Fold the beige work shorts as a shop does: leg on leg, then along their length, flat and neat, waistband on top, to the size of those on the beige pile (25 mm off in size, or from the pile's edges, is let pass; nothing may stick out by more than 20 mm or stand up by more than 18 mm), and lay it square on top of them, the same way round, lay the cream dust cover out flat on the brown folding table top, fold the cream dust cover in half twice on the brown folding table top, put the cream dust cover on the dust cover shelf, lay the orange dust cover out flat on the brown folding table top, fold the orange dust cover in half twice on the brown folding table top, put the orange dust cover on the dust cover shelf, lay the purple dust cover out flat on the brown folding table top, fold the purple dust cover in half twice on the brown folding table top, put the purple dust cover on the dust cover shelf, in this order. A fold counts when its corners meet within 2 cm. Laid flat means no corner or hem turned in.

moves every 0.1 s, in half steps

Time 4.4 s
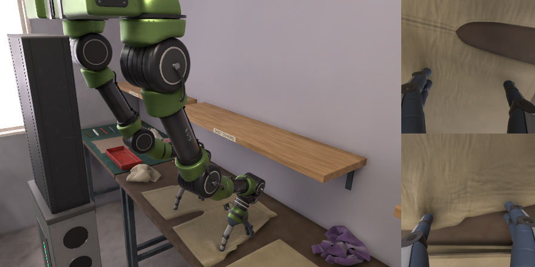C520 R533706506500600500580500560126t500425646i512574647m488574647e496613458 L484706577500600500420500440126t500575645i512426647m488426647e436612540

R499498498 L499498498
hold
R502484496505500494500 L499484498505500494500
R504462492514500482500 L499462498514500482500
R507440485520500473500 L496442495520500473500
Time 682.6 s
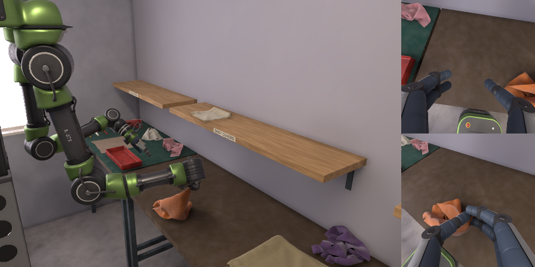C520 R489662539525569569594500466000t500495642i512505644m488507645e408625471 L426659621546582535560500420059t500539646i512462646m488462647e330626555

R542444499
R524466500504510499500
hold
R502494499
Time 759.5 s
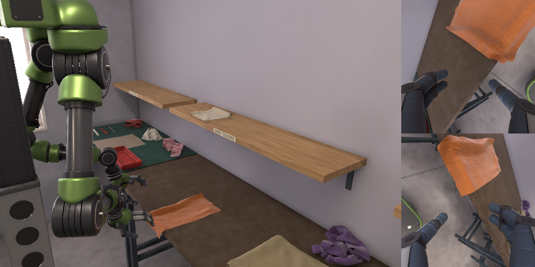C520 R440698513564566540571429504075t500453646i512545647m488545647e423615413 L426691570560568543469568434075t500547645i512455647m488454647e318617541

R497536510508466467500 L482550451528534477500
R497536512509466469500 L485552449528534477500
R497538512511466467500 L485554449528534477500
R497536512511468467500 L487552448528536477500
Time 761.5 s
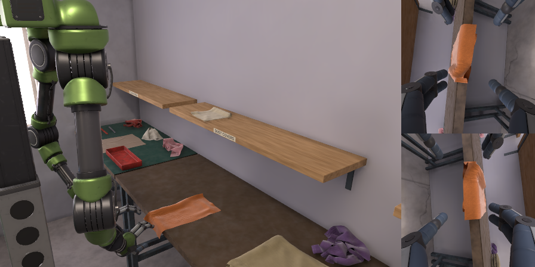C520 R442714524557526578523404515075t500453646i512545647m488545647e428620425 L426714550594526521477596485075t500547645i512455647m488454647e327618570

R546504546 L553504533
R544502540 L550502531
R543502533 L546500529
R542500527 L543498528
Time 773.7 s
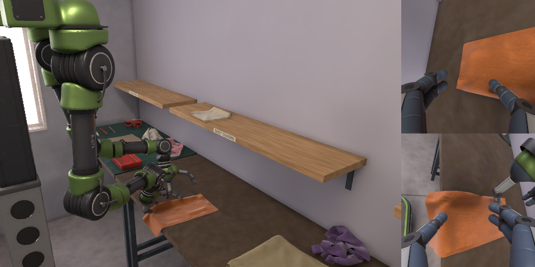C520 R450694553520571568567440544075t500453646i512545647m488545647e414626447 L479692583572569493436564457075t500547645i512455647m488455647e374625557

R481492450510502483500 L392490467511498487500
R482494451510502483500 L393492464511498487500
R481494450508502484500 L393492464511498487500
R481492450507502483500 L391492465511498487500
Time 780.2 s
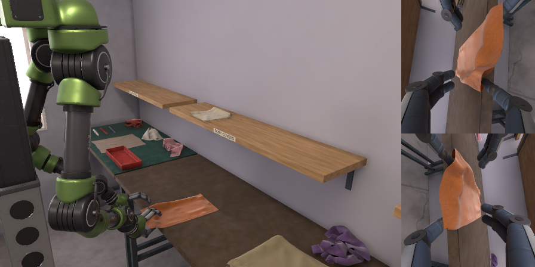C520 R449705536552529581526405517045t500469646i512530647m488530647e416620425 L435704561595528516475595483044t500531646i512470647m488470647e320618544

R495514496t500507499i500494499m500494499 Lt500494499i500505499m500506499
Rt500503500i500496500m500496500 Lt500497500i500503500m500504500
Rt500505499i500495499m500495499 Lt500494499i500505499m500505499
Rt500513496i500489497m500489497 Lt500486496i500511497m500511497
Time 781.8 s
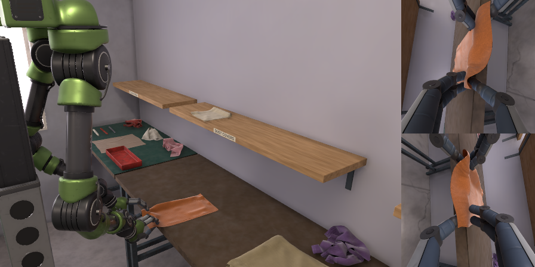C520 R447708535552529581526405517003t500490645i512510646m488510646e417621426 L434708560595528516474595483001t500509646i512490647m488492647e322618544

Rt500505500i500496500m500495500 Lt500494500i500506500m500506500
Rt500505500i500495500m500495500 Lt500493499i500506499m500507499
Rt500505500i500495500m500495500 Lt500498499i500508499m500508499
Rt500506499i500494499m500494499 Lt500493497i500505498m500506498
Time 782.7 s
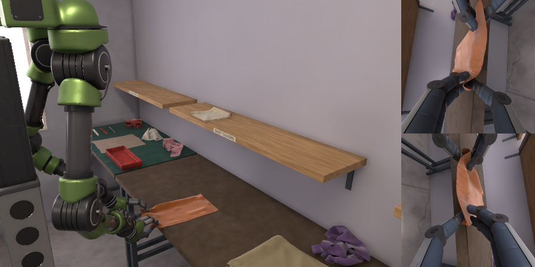C520 R447708535552529581526405517000t500493647i512505647m488505647e417621426 L434708560595528516474595483000t500507646i512494647m488494648e322618544

hold
R499494498 L499494498
R496484495 L495486496
R497474492 L491478494
R496468491 L488472494
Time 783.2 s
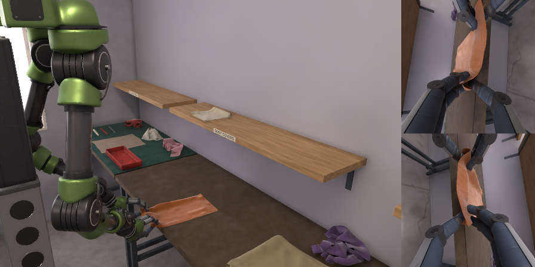C520 R447707534552529581526405517000t500494646i512505647m488505647e417620425 L434706560595528516475595483000t500507646i512494647m488494648e320618545

R493464487498500501500 L484466492498500504500
R491458484496500505500 L482458489496500505500
R488450484496500508500 L479450485494500509500t500474485
R486446481494500509500 L477448485494500509500
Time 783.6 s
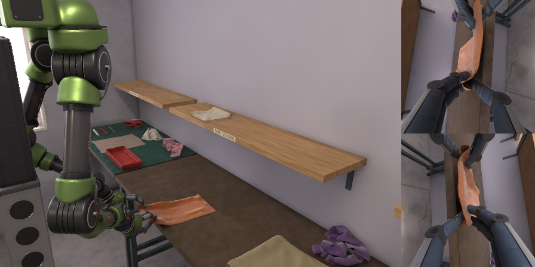C520 R446700532551531580528406519000t500494647i512505647m488505647e417618419 L431700558594531515472594482000t500507646i512494647m488494648e315615545

R486444481493500510500 L475446483493500510500
R488446479493500510500 L475446483493500510500
R487448482492500513500 L475446483492500513500
R488450484489500515500 L478446486489500515500
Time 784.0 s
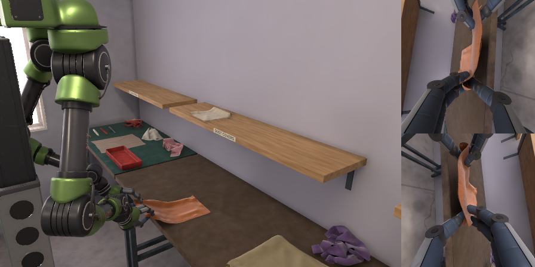C520 R443692530549537579533408522000t500494647i512505647m488505647e417615413 L428692556592537514467592478000t500507646i512494647m488494648e308612547

R488450487487500519500 L479448488487500519500
R488450487485500521500 L479450488485500521500
R490462490489500515500 L483460490489500515500
R494476492493500510500 L488476494493500510500
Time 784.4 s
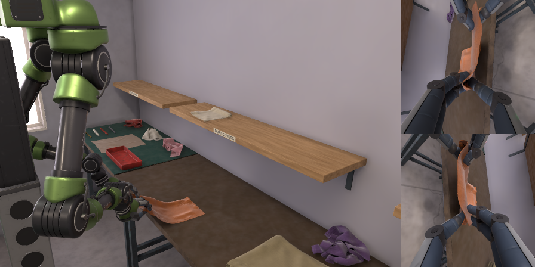C520 R441684528545547576542414528000t500494646i512505647m488505647e414613410 L425684554588547512458586472000t500507646i512494647m488494648e305609546

R498490494
hold
hold
L498500501
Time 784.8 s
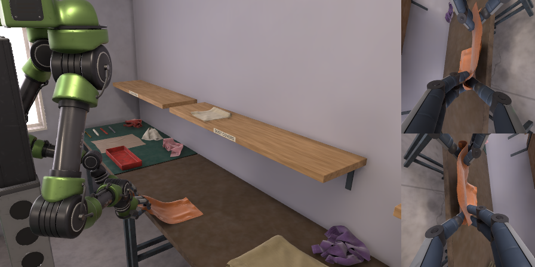C520 R441683528543549576544415529000t500494646i512505647m488505647e413613410 L425683553587549511456585470000t500507646i512494647m488494648e304609545

hold
R496492495498502504500 L493492497498500504500
R490480490495502506500 L485480493496500508500
R484470485493502510500 L480470490494502512500
R480466482491500511500 L476464488492502513500
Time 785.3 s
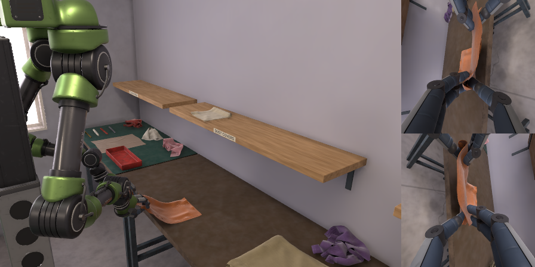C520 R439681527542551575547417531000t500494646i512505647m488505647e414612409 L423681552585551510454583469000t500507646i512494647m488494648e303608545

R479464481491500514500 L475462486491500514500
R479464481491500514500 L475462486491500514500
R484472485491500511500 L479470488492500513500
R490482490
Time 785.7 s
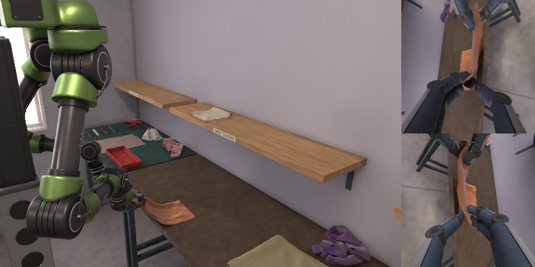C520 R436675524538557572552422534000t500494646i512505647m488505647e413611407 L420675550581558507448578465000t500507646i512494647m488494648e301606545

L493492497498500504500
hold
hold
hold
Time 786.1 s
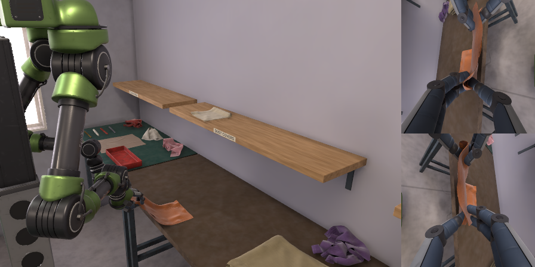C520 R435674524537559572553423536000t500494646i512505647m488505647e414611406 L419674549580559507447577465000t500507646i512494647m488494648e301606545

R524500510496502505500 L521498515496500505500
R548498522494502509500 L543498528494500509500
R568494532491502514500 L561496540491500514500
R576494536489500515500 L568498547489500515500
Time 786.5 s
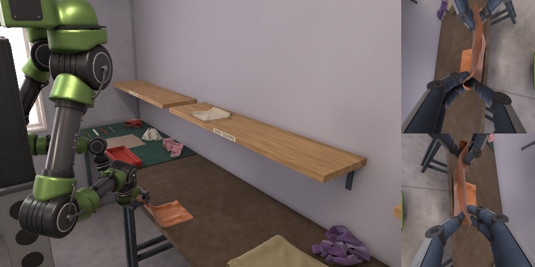C520 R441674527534563570557427537000t500494646i512505647m488505647e406613412 L425674553578563505443573462000t500507646i512494647m488494648e307610540

R577500538489500515500 L568502550490500517500
R577508541489500515500 L569508551490500517500
R575514542489500515500 L566514551490500517500
R572518542487502517500 L565516549489500518500
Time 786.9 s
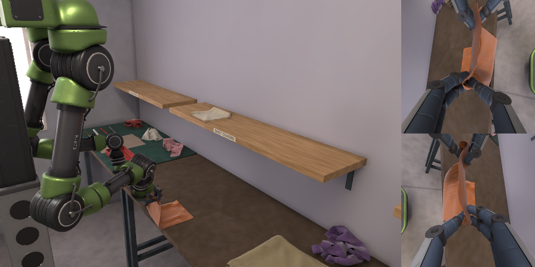C520 R452675534528569566563434542000t500494646i512505647m488505647e403620428 L436675560572569501437566458000t500507646i512494647m488494648e324619538

R567520538487502517500 L560520545489500518500
R562522534487502517500 L556522543489500518500
R558522532487500517500 L551524540489500518500
R557522531487500517500 L550522538489500518500
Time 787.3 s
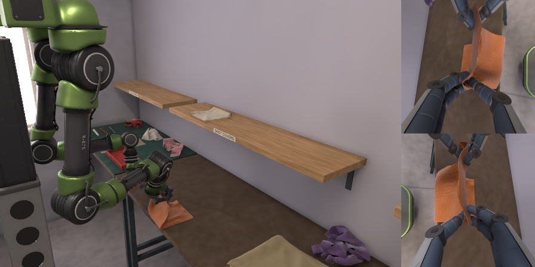C520 R461679540521575562569443545000t500494646i512505647m488505647e409624443 L445679566565576496431557454000t500507646i512494647m488494648e340624542

R556524529486500518500 L547522538489500518500
R554526527486502518500 L546522536489500518500
R550530525484502519500 L542528534488500521500
R544534523484502522500 L540532531485500523500
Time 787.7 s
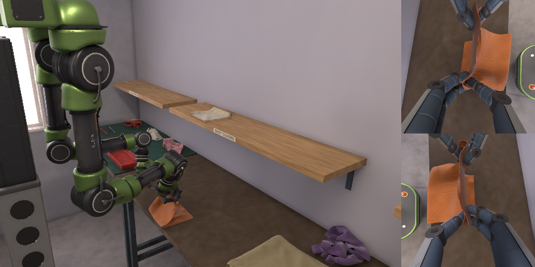C520 R469683545514581556574454549000t500494646i512505647m488505647e417626455 L453683571557582491426546451000t500507646i512494648m488494648e353626548

R540538521482502523500 L536536529483500525500
R538538519483500525500 L533538528483500525500
R538538519483500525500 L533540528484500526500
R537536517482500523500 L529538526486500525500
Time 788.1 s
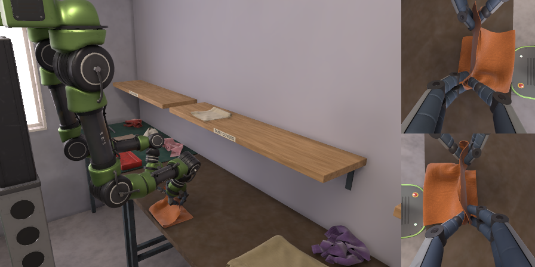C520 R474689548502587549579468552000t500494646i512505647m488505647e427626466 L458690574546587483421532448000t500507646i512494648m488494648e367626554

R528526512486500518500 L521526519489500518500
hold
R508506497
hold
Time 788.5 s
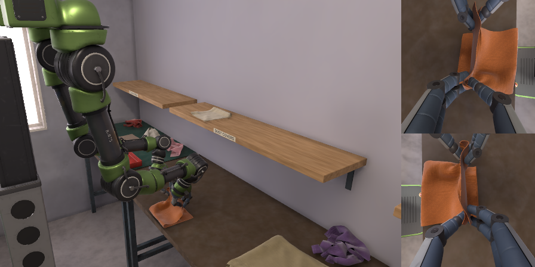C520 R476692550496589545581476554000t500494646i512505647m488505647e433624472 L460692576541589479419525447000t500507646i512494648m488494648e375625558

R503500493499502498500 L495498504
hold
hold
R509508499495500504500 L503508508499500506500
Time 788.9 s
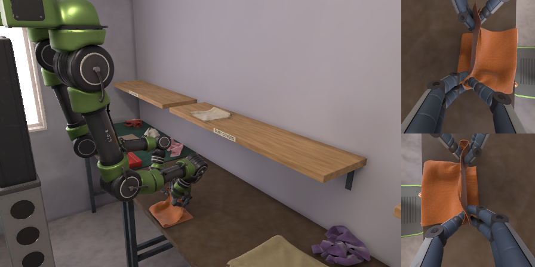C520 R476692550497589545581476553000t500494646i512505647m488505647e433624472 L460692576540589479419524447000t500507646i512494648m488495648e376625558

R512516499493500507500 L505516511494500509500
R516522501491500511500 L509522513492500513500
R518526501489502513500 L511524515491500514500
R520528503489502513500 L511526515491500514500
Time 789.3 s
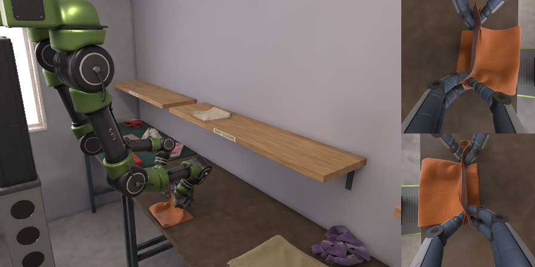C520 R478696551491590542582483554000t500494646i512506647m488505647e438623476 L462696577535591476418517446000t500507646i512494648m488495648e381623561

R518528501489502513500 L511524515491500514500
R514524499491500511500 L509522513494500512500
R512522499493500510500 L505520511495500511500
R512520499493500507500 L504518509497500510500
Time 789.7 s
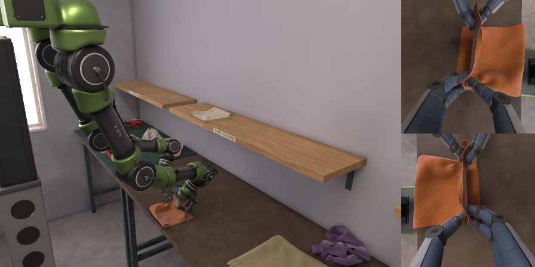C520 R480700552485591538583491555000t500494646i512506647m488505647e444620482 L464700578529592472417509445000t500507646i512494648m488495648e389620565

R510520497493500507500 L504518509496500508500
R512520499492502506500 L505518511496500508500
R512518499492502506500 L505518511496500508500
hold
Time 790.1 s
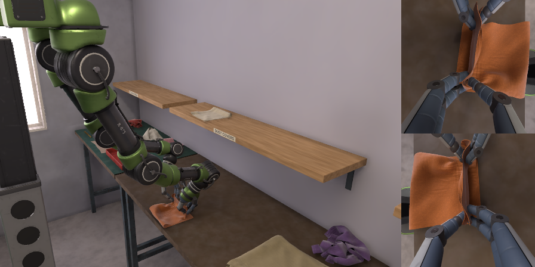C520 R481703553482592535583495555000t500494646i512506647m488505647e448617486 L465703579525592470416505445000t500507646i512494648m488495648e394618569

R506508495497500502500
hold
hold
hold
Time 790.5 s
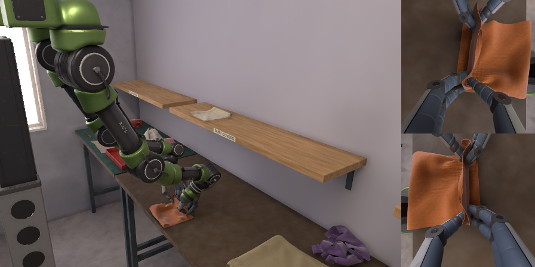C520 R481703553481592535583497555000t500494646i512506647m488505647e450616488 L466703579524592469416504445000t500507646i512494648m488495648e396617569

hold
R508498497500500497500t500525485 L500498507500498497500t500475485m500521489
R512496499503500493500t500516490i500488493m500489493 L504496509504498495500t500484490i500512493m500513493
R514496502503500490500t500498497i500503498m500504498 L507496513504500492500t500501496i500497497m500497497
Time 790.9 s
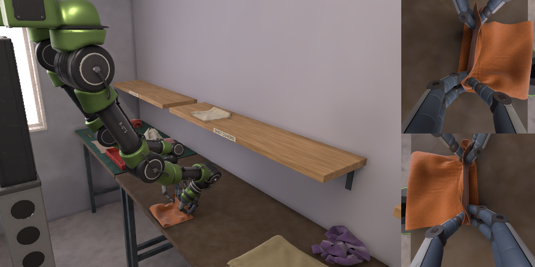C520 R482703553482592536583495555000t500494646i512506647m488505647e450616488 L466703580526592470417505445000t500507646i512493648m488494647e396617569

R514496502505502489500t500486499i500514499m500515499 L509494513506500491500t500514499i500487499m500486499
R515496504505502489500t500483500i500515500m500516500 L509494513506500491500t500516500i500486499m500484500
R513494508506500491500t500485501i500513500 L511494509506500491500t500514501i500488500m500486500
R514492509506500491500t500494500i500506500 L513492508507500490500t500506500i500495500m500494500
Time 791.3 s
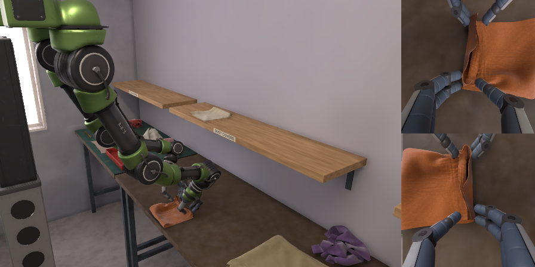C520 R485703554487592538583489555026t500478645i512521646m488520646e449617486 L468703582530591473417511445026t500522645i512479646m488480646e395617569

R513490508507500490500t500499500m500502500 L513490508507500490500t500501500
R513490508507500490500 L513488508507500490500
R513488508507500490500i500499500 L513486508507500490500
R514482509507500490500 L513482508507500490500t500497500i500502500m500502500
